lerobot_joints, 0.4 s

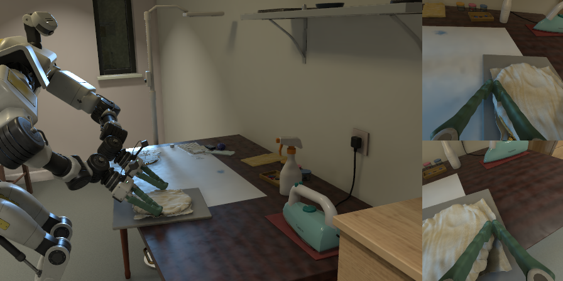R joints 51 76 -75 128 34 -58 -110, 500 -463 778, 75 -20 -63, -26 -96 0, 0. L joints 87 -18 -95 71 -24 -76 -70, 557 -252 779, 74 -20 -64, -26 -97 1, 0. Torso joints 375. Camera 335 -1779 1379, 25 93 -27, 96 -27 -3
{"right_j1.pos": 51.0, "right_j2.pos": 76.2, "right_j3.pos": -75.4, "right_j4.pos": 127.9, "right_j5.pos": 33.9, "right_j6.pos": -57.7, "right_j7.pos": -109.6, "right_grip.pos": 0, "left_j1.pos": 86.9, "left_j2.pos": -18.0, "left_j3.pos": -95.1, "left_j4.pos": 71.4, "left_j5.pos": -23.7, "left_j6.pos": -76.1, "left_j7.pos": -70.1, "left_grip.pos": 0, "t1.pos": 374.7}

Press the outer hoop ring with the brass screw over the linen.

{"right_j1.pos": 50.8, "right_j2.pos": 75.1, "right_j3.pos": -75.6, "right_j4.pos": 125.7, "right_j5.pos": 32.5, "right_j6.pos": -56.7, "right_j7.pos": -108.4, "right_grip.pos": 0, "left_j1.pos": 86.7, "left_j2.pos": -18.8, "left_j3.pos": -96.7, "left_j4.pos": 68.6, "left_j5.pos": -23.0, "left_j6.pos": -74.0, "left_j7.pos": -70.0, "left_grip.pos": 0, "t1.pos": 373.8}
